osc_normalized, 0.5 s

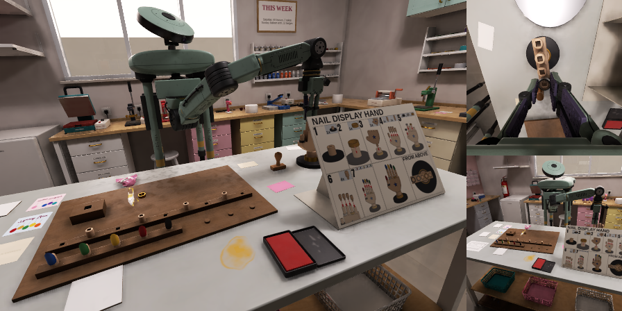R 557 456 214, 0 0 -100, 100 -1 0, 21. Base. Camera 1282 -126 378, -89 31 -34, 34 94 -6

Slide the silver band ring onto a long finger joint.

[-0.001, 0.001, -0.101, 0.000, 0.000, 0.000, 1.00, 0.000, 0.000, 0.000]
